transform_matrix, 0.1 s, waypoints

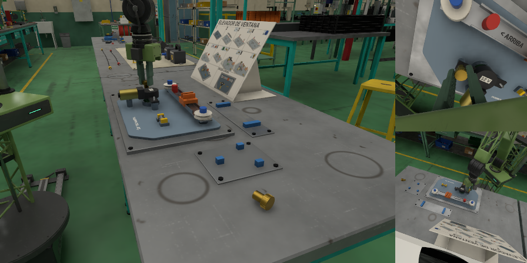R 673 209 67, 0 0 -100, 99 -13 0, 23. Base. Camera 1150 -559 301, -32 85 -42, 94 35 -1
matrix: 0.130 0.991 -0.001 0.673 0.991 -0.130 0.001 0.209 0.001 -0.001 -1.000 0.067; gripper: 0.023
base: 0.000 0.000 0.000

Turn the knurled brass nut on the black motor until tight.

matrix: 0.335 0.942 0.000 0.673 0.942 -0.335 0.001 0.209 0.001 -0.001 -1.000 0.068; gripper: 0.000
base: 0.000 0.000 0.001
